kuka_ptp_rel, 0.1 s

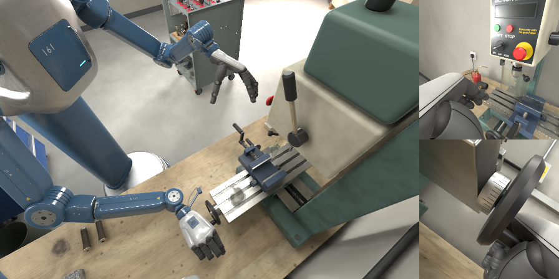R joints 14 25 -33 77 -65 -58 103, 825 -424 53, 63 -44 -64, 53 -36 77, 0, tips 30 64 113, 24 72 173, 8 62 106, -14 57 94, -31 55 84. L joints 31 26 -24 116 32 -77 59, 769 95 371, 15 -56 -81, -98 -17 -7, 136, tips 21 16 175, 30 -149 177, 6 -149 178, -18 -150 173, -40 -147 146. Torso joints 620. Camera 825 -489 921, -16 55 -82, 97 23 -3

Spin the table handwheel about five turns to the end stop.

R: PTP_REL {A1 -0.29, A2 0.59, A3 0.49, A4 2.69, A5 1.57, A6 -0.75, A7 -2.40}
L: PTP_REL {A1 0.04, A2 0.00, A3 0.01, A4 0.03, A5 0.02, A6 -0.06, A7 0.02}
